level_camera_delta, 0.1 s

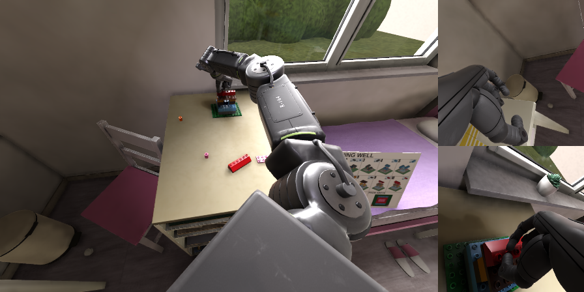R 17 371 719, -1 100 1, 64 0 77, 2, tips 15 27 91, 17 44 92, 6 38 53, -8 36 47, -18 35 43. L -585 306 -29, 1 100 0, 77 -1 -63, 22, tips 14 -16 90, 13 -63 92, 5 -37 63, -8 -34 55, -18 -33 50. Base. Head -45 48. Camera 1293, 0 74 67, 100 0 0

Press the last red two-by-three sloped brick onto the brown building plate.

R501500500501500499498t500507498i501494497m500500500r500499501l500500500 L500500500500500500501t501500500i500500500m500500499r500500500l499500499 B500500500 E500500
